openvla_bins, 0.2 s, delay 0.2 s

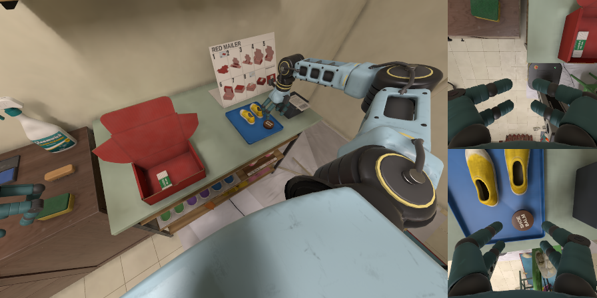R 235 -174 716, -2 56 83, 93 -30 23, 60, tips 19 -38 131, 19 38 131, -19 38 131, -19 -38 131. L -398 140 297, -2 57 82, 85 -42 31, 25, tips 19 20 110, 19 -20 109, -19 -20 109, -19 20 109. Base. Head -32 56. Camera 579, 3 -57 -82

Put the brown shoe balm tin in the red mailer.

128 137 142 128 128 128 138 128 128 128 128 128 128 128 128 128 128 128 128 128 128 128 128 128 128 56 128 128 128 128 128 128 128 128 128 128 128 128 128 128 128 128 128
